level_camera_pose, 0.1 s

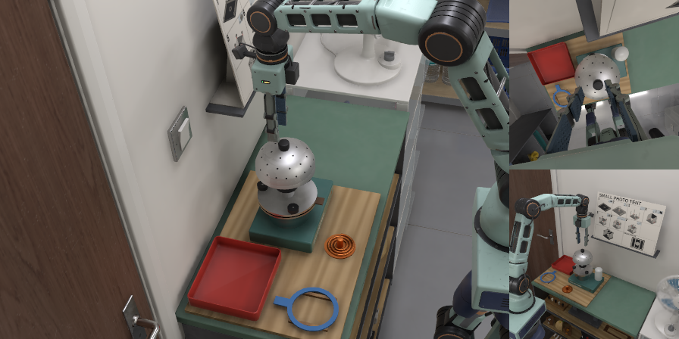R -32 989 1143, 0 100 0, 32 0 95, 46. Base. Camera 2188, -6 70 71, 100 8 0
R492747536500600500532500595046 B500500500

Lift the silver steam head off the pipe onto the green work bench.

R494749537499600500532500595046
